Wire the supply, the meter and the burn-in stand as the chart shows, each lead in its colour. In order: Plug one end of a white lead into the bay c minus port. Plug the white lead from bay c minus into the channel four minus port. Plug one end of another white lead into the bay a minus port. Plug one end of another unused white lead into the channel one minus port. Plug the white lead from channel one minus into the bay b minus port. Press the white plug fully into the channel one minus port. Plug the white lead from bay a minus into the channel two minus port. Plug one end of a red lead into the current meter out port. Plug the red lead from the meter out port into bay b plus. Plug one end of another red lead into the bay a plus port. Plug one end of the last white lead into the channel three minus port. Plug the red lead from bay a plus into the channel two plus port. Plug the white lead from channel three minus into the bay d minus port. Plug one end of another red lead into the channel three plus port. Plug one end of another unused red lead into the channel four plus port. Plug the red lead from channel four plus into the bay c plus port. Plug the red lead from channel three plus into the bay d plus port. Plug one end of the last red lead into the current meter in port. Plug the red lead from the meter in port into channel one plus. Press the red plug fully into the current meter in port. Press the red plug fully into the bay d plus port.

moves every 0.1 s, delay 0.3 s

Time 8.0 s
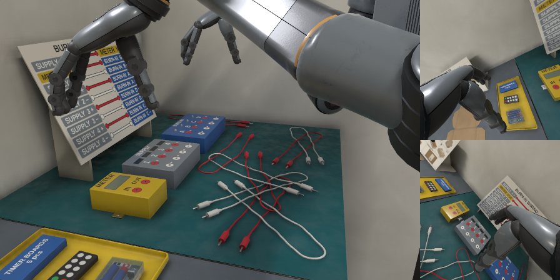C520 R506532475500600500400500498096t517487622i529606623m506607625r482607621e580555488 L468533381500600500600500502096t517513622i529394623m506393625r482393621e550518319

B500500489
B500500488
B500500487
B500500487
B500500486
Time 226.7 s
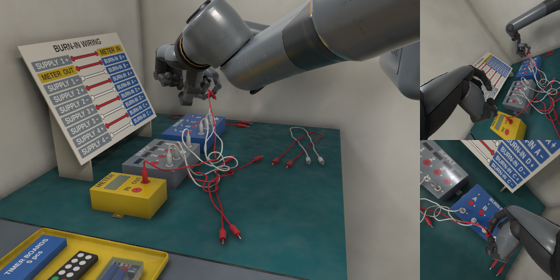C520 R506572541554582482418556509000t515534608i525556609m506545564r486543556e587529534 L489541425481590539543544421007t517470608i525437609m506456575r487460566e546491308

R489501495484496510500
R489500495484497510500t505513493i499488492
R489500495485498510500t505515492i499486491
R488500496485498511500t504511495i499490494m500500499
R489501496486497511500
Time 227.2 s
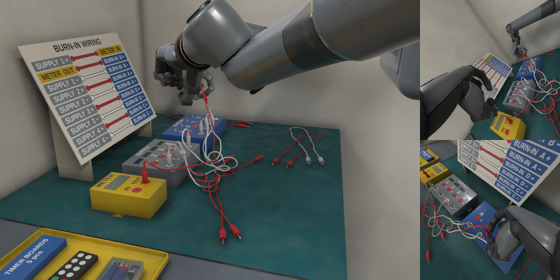C520 R499573537544580459410542487000t515534608i525556609m506545564r486543556e583531532 L489541425481590539543544421007t517470608i525437609m506456575r487460566e546491308

R490502496487498511500t504512494i499489493
R492508497490499509500t505514493i499487492
R495514498493499506500t505516492i499485490m500500501
R497518499496499503500t506518490i499484488
R498518500t506520489i499482487
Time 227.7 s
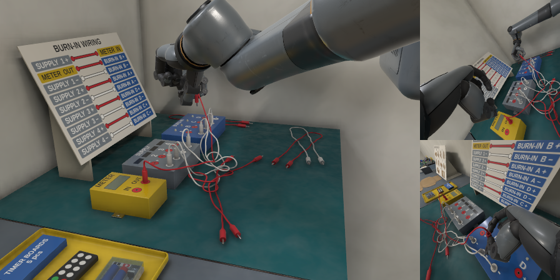C520 R493574534531574440405519475000t515534608i525556609m506545563r486543556e578530528 L489541425481590539543544421007t517470608i525437609m506456575r487460566e546491308

R500515500t506522487i498480485
R500509500t506520488i499482486
Rt506516492i499485490m500500499
R500502500t505511494i499489493m500500498r500500499
Rt505511495i499490494m500500499
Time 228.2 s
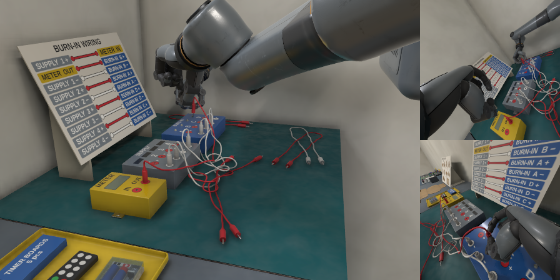C520 R492582534529572436405514473000t515535608i525556609m506545564r486543556e574530526 L489541425481590539543544421007t517470608i525437609m506456575r487460566e546491308

hold
Rm500500501r500500501
hold
L500500501
L498499505501498499500
